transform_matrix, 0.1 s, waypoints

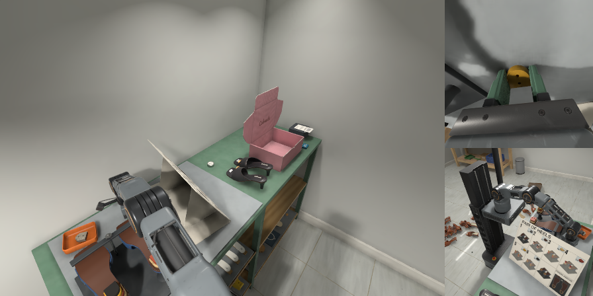R 666 -107 27, -1 1 -100, 92 -38 -1, 35. Base. Camera -2 98 741, 54 -65 -53, -77 -64 0
matrix: 0.382 0.924 -0.006 0.666 0.924 -0.382 0.005 -0.107 0.003 -0.007 -1.000 0.027; gripper: 0.035
base: 0.000 0.000 0.000

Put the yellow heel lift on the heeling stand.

matrix: 0.377 0.926 -0.005 0.667 0.926 -0.377 -0.002 -0.107 -0.004 -0.004 -1.000 0.068; gripper: 0.000
base: 0.000 0.000 0.001
